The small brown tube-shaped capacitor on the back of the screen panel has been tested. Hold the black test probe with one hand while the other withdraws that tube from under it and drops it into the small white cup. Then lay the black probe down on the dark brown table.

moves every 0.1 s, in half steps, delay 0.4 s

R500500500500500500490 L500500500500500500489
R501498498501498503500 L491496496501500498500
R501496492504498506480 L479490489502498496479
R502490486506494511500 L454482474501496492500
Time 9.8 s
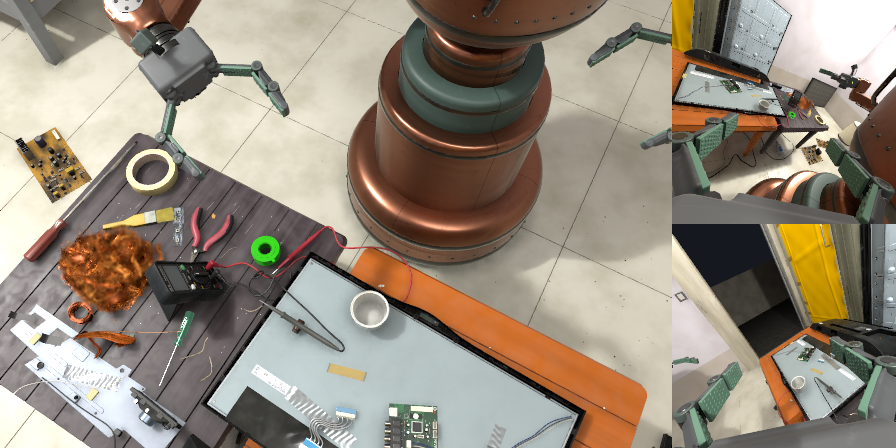C563 R467666364562519424422517440138e469647490 L605676387413535464454473585138e696652491

R503486477510492517484 L430474460503494488482
R503480471514488523500 L406466450504494484500e507530375
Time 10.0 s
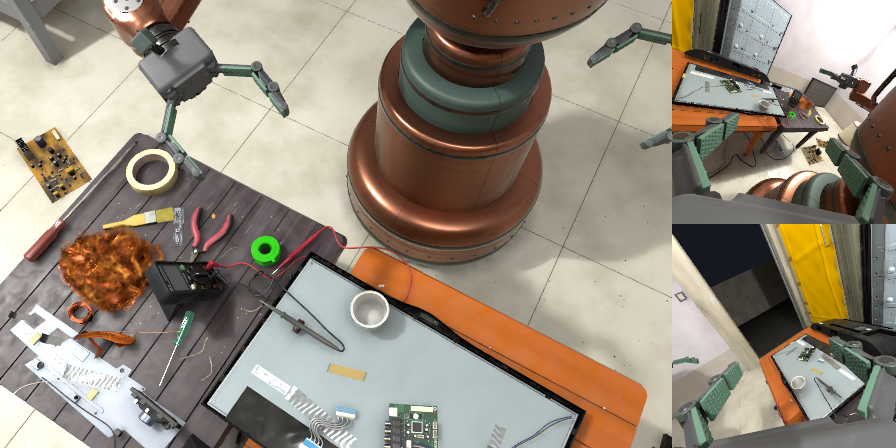C563 R467666364562519424422517440134e469647490 L605676387413535464454473585135e696652491

R504478465517486527483 L392460442506492481483e484546348
R504478460518486529500 L384458436507492479500e451562332
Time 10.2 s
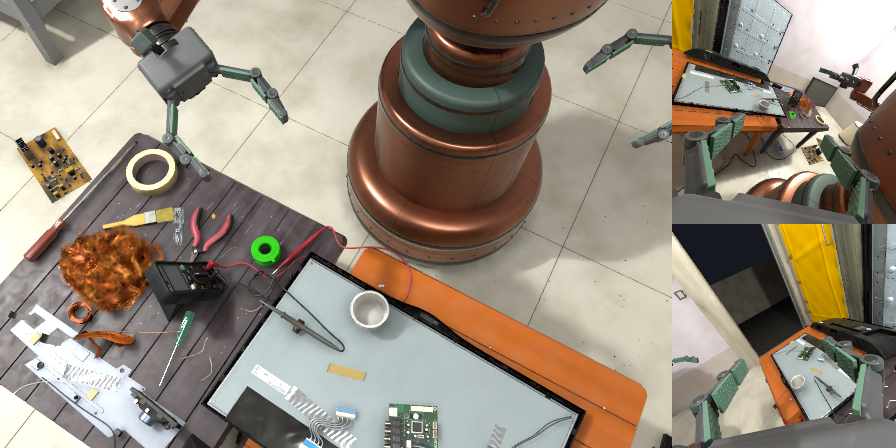C563 R467666364563521425422516440119e468647490 L603675386414536464453473584119e696652490

R504478460518486529483 L381458433505490478482
R504480458518486529500 L382458431505490478500
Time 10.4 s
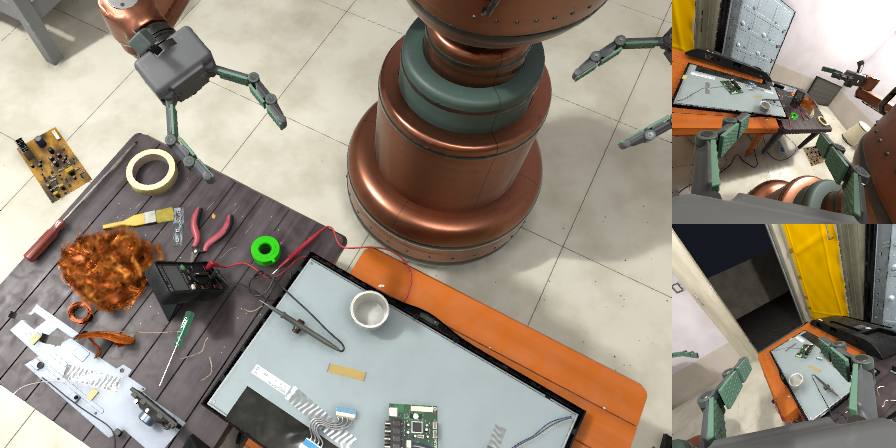C563 R467664361563528428423514438107e462643488 L595673382416540462450474583106e698654479

R504480458518486529483 L382460431506488476482
R504482458518486529500 L380462430507488477500
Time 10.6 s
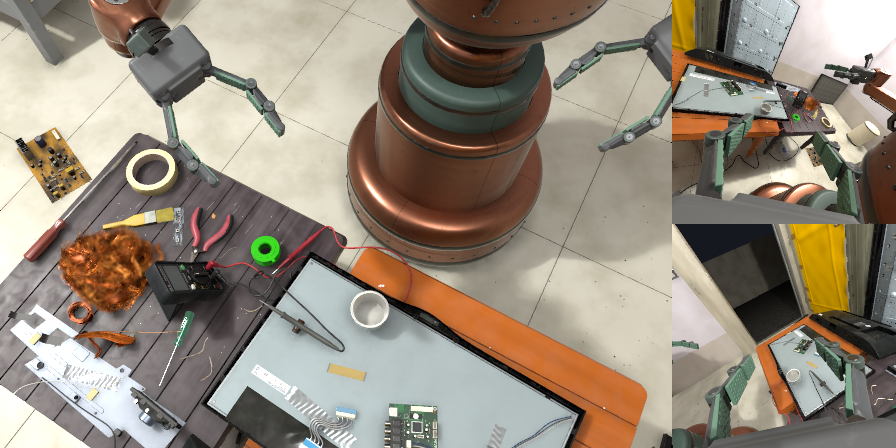C563 R467663359564535431424512436099e458641487 L588670379419544462448475582098e697656473

R504482458518486529483 L377464431507490477483
R505484457516486529500 L376468433507490479500
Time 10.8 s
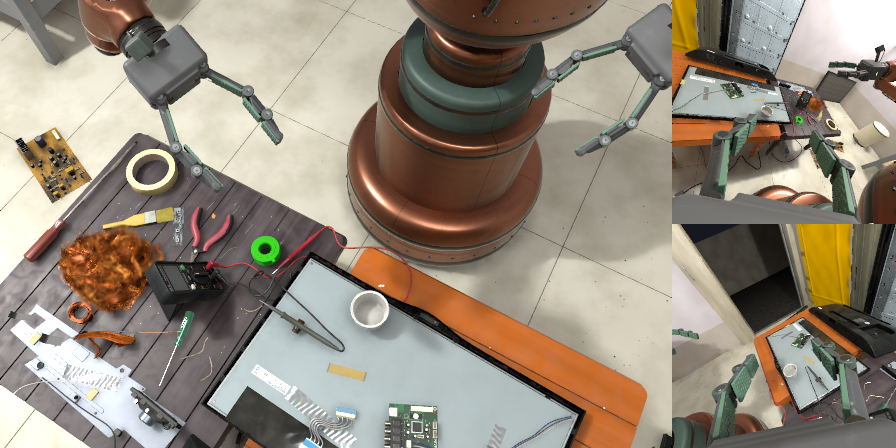C563 R468661356563543436426509433088e450636483 L578667374422549460445478580087e691662460

R503486456518486529484 L376470433505490478483
R504490454518486529500 L376474435505490478500
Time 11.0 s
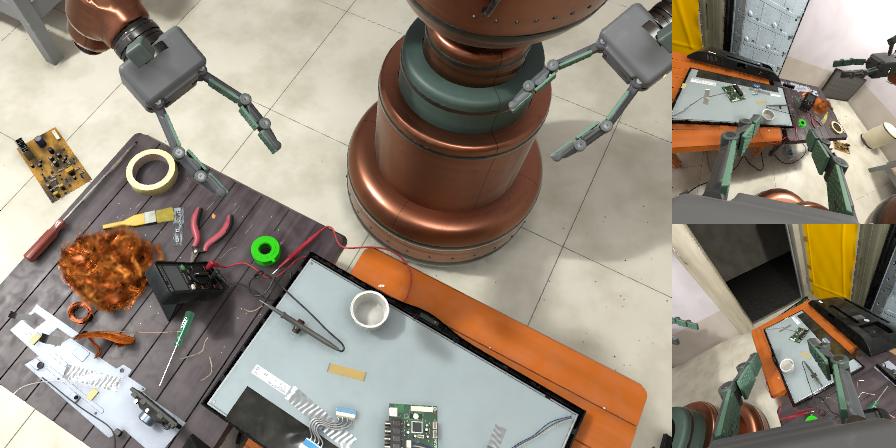C563 R468660351562554442429507430075e440628476 L566664367428556459440481578073e676668438

R504494454517484531484 L374478434506490476483
R504498454517484531500 L375484432507490479500
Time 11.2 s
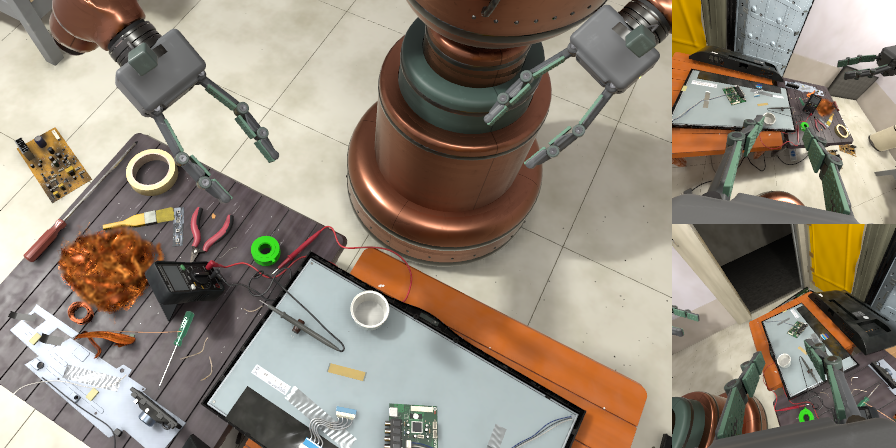C563 R468659349560560446431505428067e436625473 L558662363431559458438482576065e670669431

R504502454518484529483 L374488434507490479482e377414379
R505508457518486529500 L374494434507492479500e397386372
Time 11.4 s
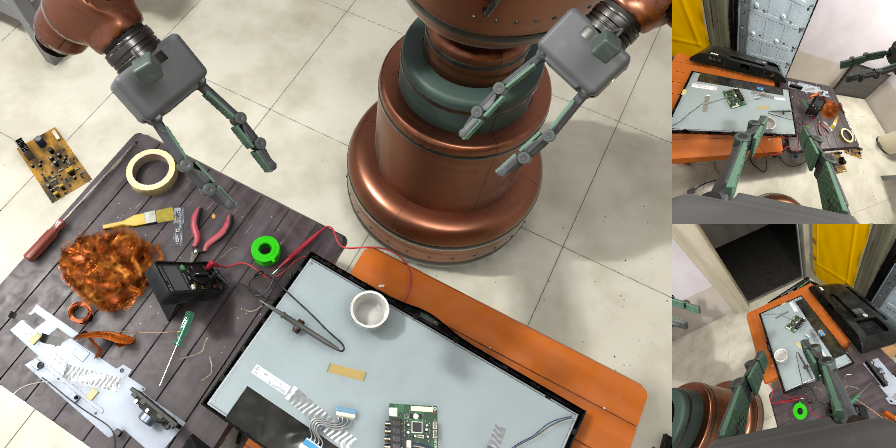C563 R469658345557567452433504426057e431618466 L548660357436564457435485574054e659668419

R505512457518486529500 L376500433505492478500e407360370
R504518460516486529500 L380508434504492480500e410350384
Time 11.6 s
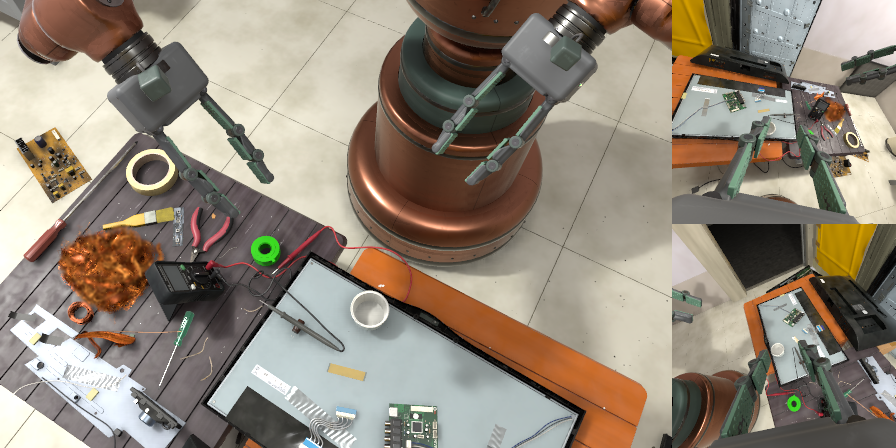C563 R469657340552575460437502422045e424609453 L535658350443570456431489572041e640662403

R502520464514486528500 L389516438503492482500e410350406
R503520473512490522500 L407518448504492484500e418366431
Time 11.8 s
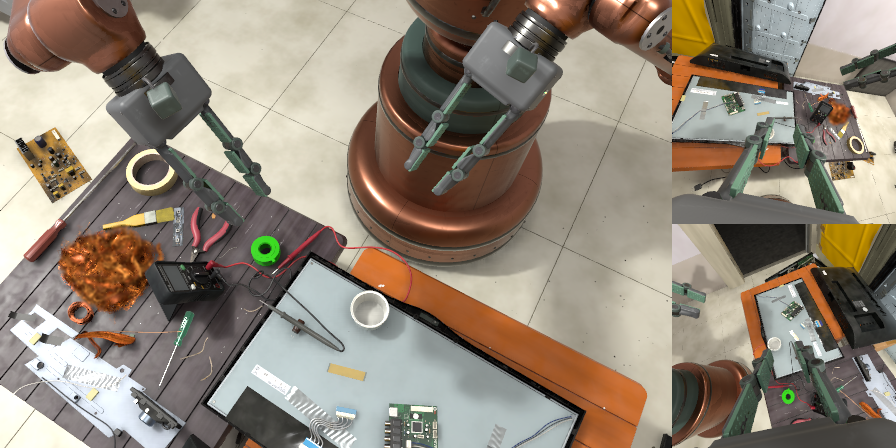C563 R469658337547581466441501420034e421603444 L525657345448574456429491570030e631654393

R501516481509492519500 L431518458503494488500e434394455
R500510489 L458512471e459430474
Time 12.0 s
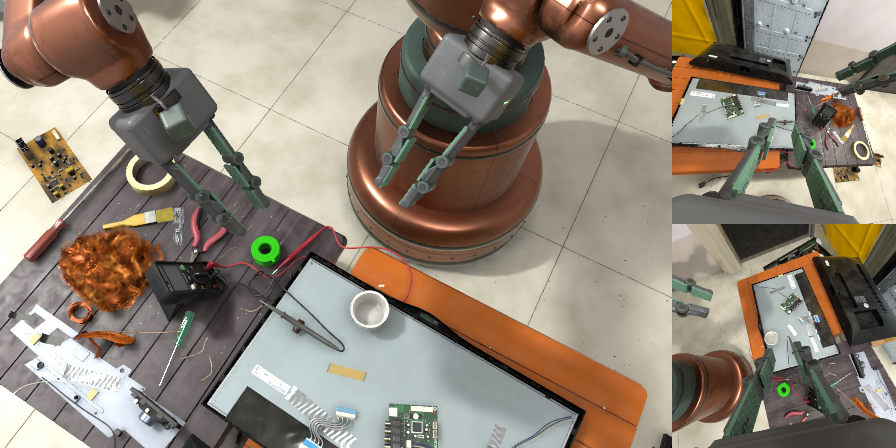C563 R470659333542586472444501417034e420597436 L515657340454578456427495568030e623642383

R500504496503498508500
hold
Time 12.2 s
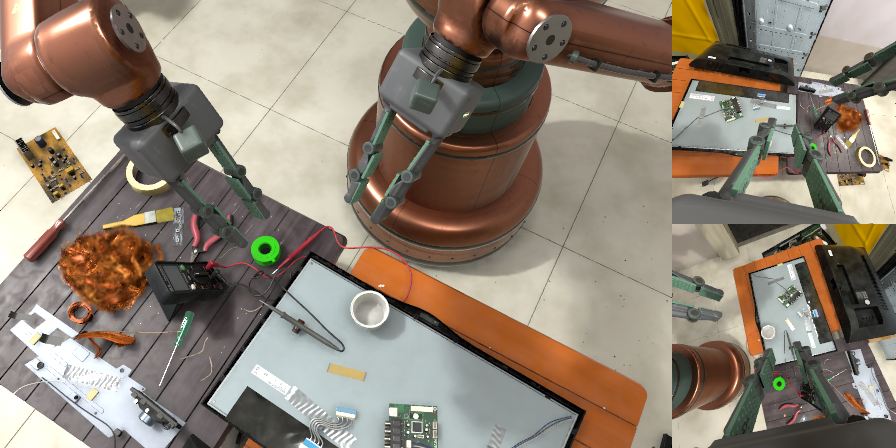C563 R470661331537590477447500415034e420593428 L506659336460580456425499566030e616630377

hold
hold
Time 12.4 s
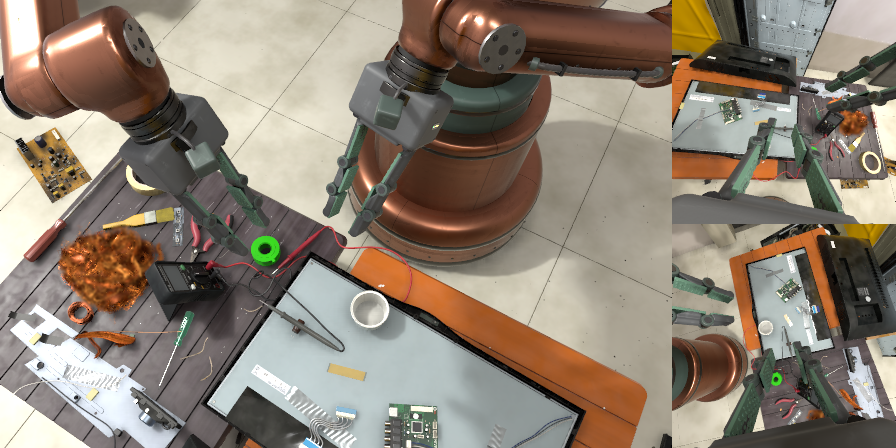C563 R470662330534592480448500415034e420591426 L502660334463582456424500565030e613626375

hold
hold
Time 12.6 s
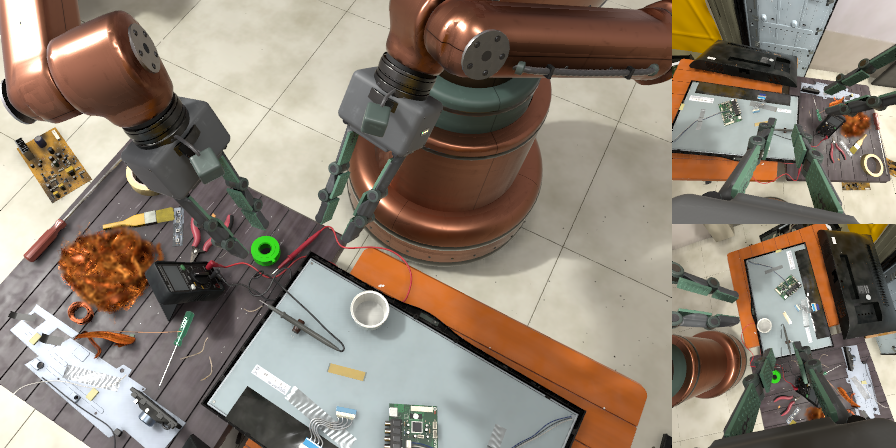C563 R469663329532593481448500414034e420589424 L500661332463582456424501565030e610622374

R502506501e500510500 L500506500e500500496
R502514501e500526500 L500516500e502504490
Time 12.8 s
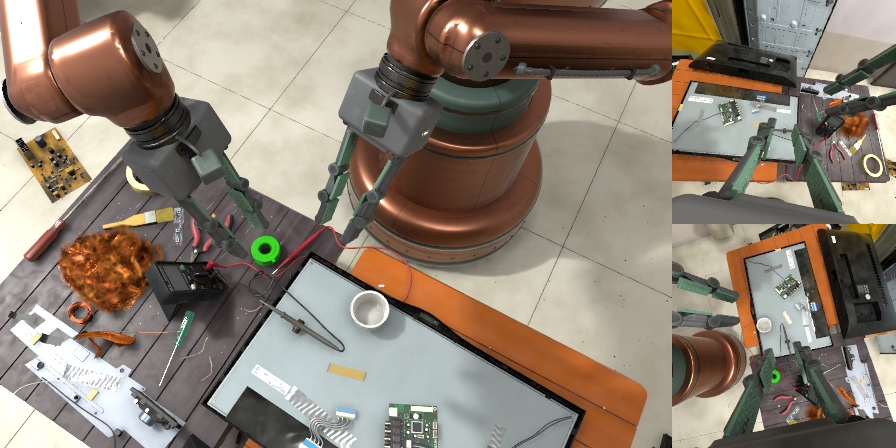C563 R469663329532593481448500414034e420589423 L500661332463582456424500565030e610622374

R502528501e502542501 L500528500e503512484
R501540498e502558501 L502540501502500501500e504526480
R500552500e503568499 L502550501e505538478
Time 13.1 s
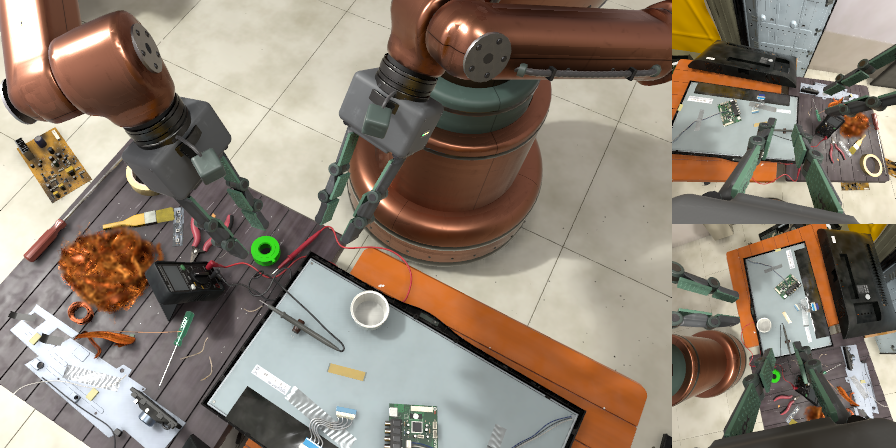C563 R469663329532593481448500414034e420589423 L500661332463582456424500565030e610622374

R500562500e504574500 L502562501e505546478
R502566501e504574500 L501566498e504550480
